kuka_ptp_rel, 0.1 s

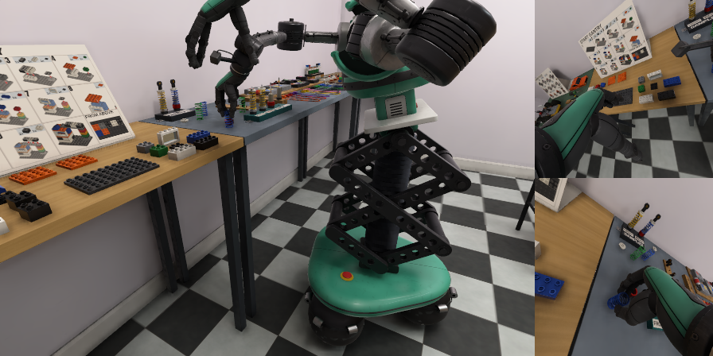R joints 110 -12 -96 77 64 -102 116, 497 157 853, 0 0 -100, 87 -48 0, 20, tips 15 29 124, 24 64 125, 6 64 125, -10 40 59, -21 40 54. L joints 119 114 -68 130 92 -89 27, 362 432 1021, -1 -1 -100, -98 -19 1, 96, tips 15 12 123, 21 -106 124, 4 -106 125, -13 -107 122, -28 -104 102. Torso joints 148. Base. Camera 90 1010 1042, 28 -87 -41, -95 -30 -3

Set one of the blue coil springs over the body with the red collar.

R: PTP_REL {A1 1.17, A2 0.05, A3 1.62, A4 -0.24, A5 0.72, A6 -1.53, A7 -0.61}
R: GRIP(5.6)
